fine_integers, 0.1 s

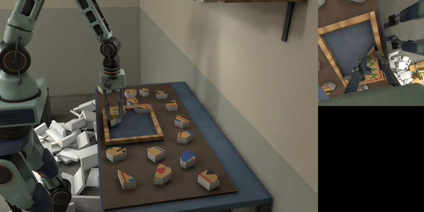R 375 2 87, 0 1 -100, -100 -1 0, 35. Base. Camera 320 -1148 683, 18 88 -44, 98 -20 1
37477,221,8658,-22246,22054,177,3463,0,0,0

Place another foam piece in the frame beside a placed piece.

37478,221,7258,-22235,22047,149,3153,-1,7,1
